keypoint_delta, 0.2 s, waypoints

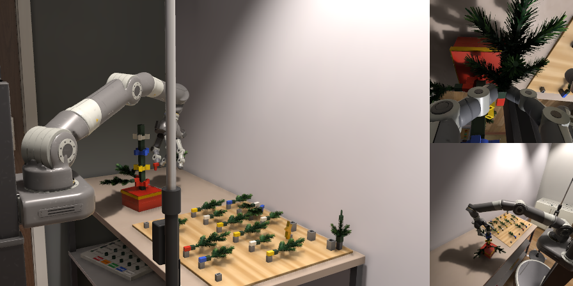R -214 495 1955, -21 91 -35, 70 -10 -70, 5, tips 0 -15 175, 30 94 176, 0 13 178, -30 94 176. Base. Camera 1436, 0 21 98, 100 -1 0

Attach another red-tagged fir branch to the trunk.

R476517518501498493494499500t500519490i500500500m500469483r500500500 B500500500
